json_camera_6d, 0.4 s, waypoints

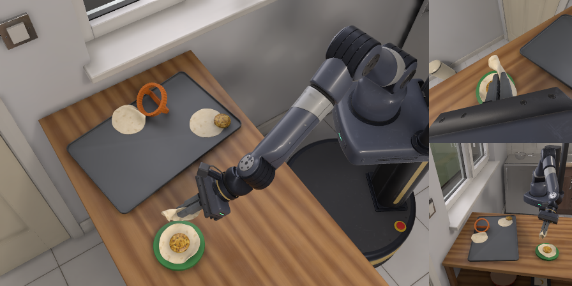R -79 169 1164, -78 47 41, -23 -83 51, 3. Camera 1191, 0 -55 -84
{"arm": {"position": [-0.079, 0.169, 1.164], "rotation": [-0.582, -0.304, -0.754, -0.230, -0.828, 0.512], "gripper": 0.003}}

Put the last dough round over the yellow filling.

{"arm": {"position": [-0.076, 0.227, 1.177], "rotation": [-0.569, -0.290, -0.770, -0.275, -0.815, 0.510], "gripper": 0.000}}
